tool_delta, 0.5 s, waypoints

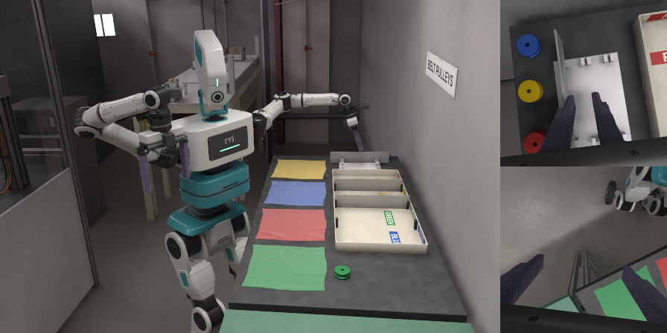R -279 527 1286, 0 100 0, 72 0 70, 128. L 507 743 2133, 30 95 -5, -15 -1 -99, 28. Base. Camera 844, -2 36 93, 100 5 0

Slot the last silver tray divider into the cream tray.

R500500500 L490464532501500500500 B500500500
